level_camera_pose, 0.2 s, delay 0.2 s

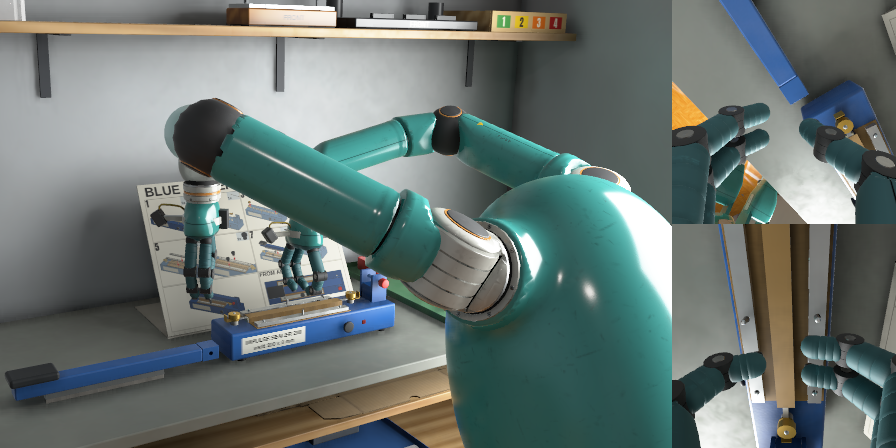R -47 488 1414, 1 100 -6, -53 6 85, 24, tips 0 -21 130, 12 20 130, -12 20 131. L -208 427 1258, 1 100 0, 7 0 100, 23, tips 0 21 145, 12 -19 147, -12 -19 147. Base. Camera 578, 1 24 97, 100 -2 0
R488622603501600494447506585024t500500500i500500500m500500500 L448607564501600500507500600023t500500500i500500500m500500500 B500500500

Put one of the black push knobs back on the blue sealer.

R488618603501600494447506585024t500499500
